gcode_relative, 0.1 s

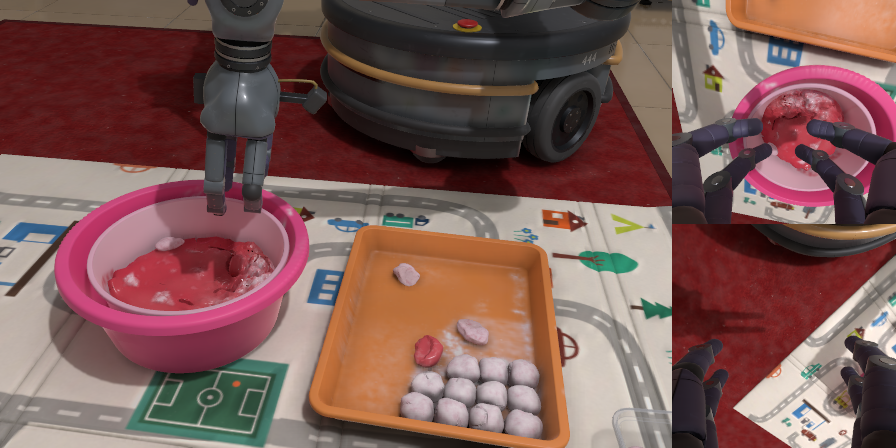R 477 -122 280, 0 0 -100, 0 100 0, 151, tips 22 -87 176, 22 87 176, -22 87 176, -22 -87 176. L 682 271 173, 3 -13 -99, 60 79 -9, 47, tips 22 34 156, 22 -33 155, -22 -25 176, -22 25 176. Camera 995 891 593, -49 -66 -56, -80 59 1

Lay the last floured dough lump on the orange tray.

T2 G91 G1 X11.3 Y-10.0 Z-1.1 A-0.1 B-0.8 C-6.7 S47.2
